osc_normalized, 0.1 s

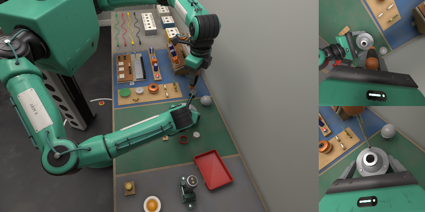R 674 -86 852, 2 70 -71, 100 -3 0, 98. L 675 -42 1014, 0 0 -100, 31 95 0, 29. Base. Camera 709 -579 1497, -19 59 -78, 95 32 0

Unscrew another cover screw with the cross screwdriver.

[0.000, 0.000, 0.000, 0.000, 0.000, 0.000, -0.59, 0.000, 0.000, 0.000, 0.000, 0.000, 0.000, 1.00, 0.000, 0.000, 0.000]
